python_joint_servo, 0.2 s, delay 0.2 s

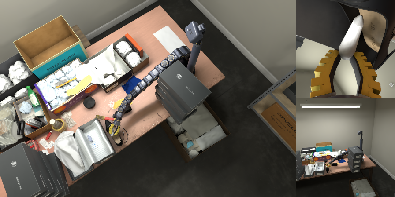R joints -44 35 -2 2 90 9 48, 435 619 93, 23 91 -35, -88 4 -48, 16. Camera 85 902 1721, 8 -33 -94, -98 -17 -3
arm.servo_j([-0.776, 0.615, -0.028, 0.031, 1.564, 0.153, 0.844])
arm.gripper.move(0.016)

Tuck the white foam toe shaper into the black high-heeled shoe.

arm.servo_j([-0.781, 0.636, 0.007, 0.015, 1.541, 0.170, 0.890])
arm.gripper.move(0.014)
